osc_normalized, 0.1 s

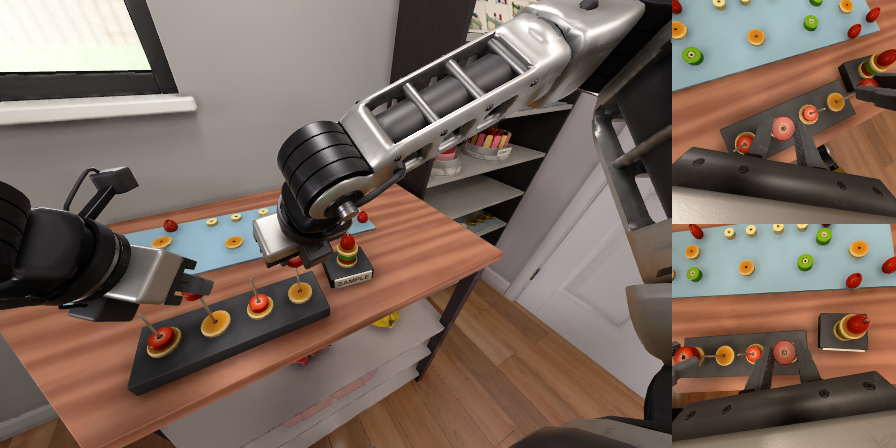R 392 -61 136, 51 10 -86, 21 -98 1, 29. L 382 87 136, 44 -28 -86, -53 -85 0, 29. Base. Camera 122 -31 389, 75 -28 -59, -35 -94 0

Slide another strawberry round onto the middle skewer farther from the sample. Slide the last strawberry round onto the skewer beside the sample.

[0.001, 0.001, -0.007, 0.000, 0.000, 0.000, 0.49, 0.000, 0.001, -0.007, 0.000, 0.000, 0.000, 0.49, 0.000, 0.000, 0.000]
